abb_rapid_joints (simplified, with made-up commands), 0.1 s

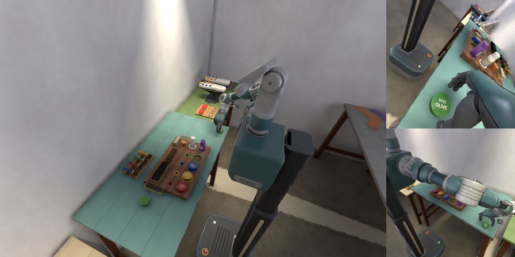R joints 19 87 -57 63 139 -77 -134, 289 -553 842, 1 0 -100, -1 100 0, 70, tips 15 4 124, 23 89 125, 6 89 125, -10 40 66, -21 39 60. Torso joints 753. Base. Camera 84 564 1754, 28 -71 -64, -92 -39 3
MoveAbsJ [19.0,86.6,-57.4,63.1,138.7,-77.1,-134.2], v10, fine, tool0;
g_MoveTo 70.2;
Set_thumb [14.7,4.0,124.3];
Set_index [23.4,89.2,125.2];
Set_middle [6.2,89.3,125.5];
Set_ring [-9.6,39.9,65.7];
Set_little [-21.5,39.4,59.5];
Set_torso [752.6];
Set_base [0.0,0.0,0.0];

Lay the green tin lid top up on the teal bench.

MoveAbsJ [19.1,86.6,-57.4,63.2,138.4,-76.9,-134.0], v10, fine, tool0;
g_MoveTo 70.3;
Set_thumb [14.7,5.0,124.2];
Set_index [23.4,89.4,125.2];
Set_middle [6.4,89.2,125.5];
Set_little [-21.3,39.4,59.6];
Set_base [-0.2,0.1,0.0];
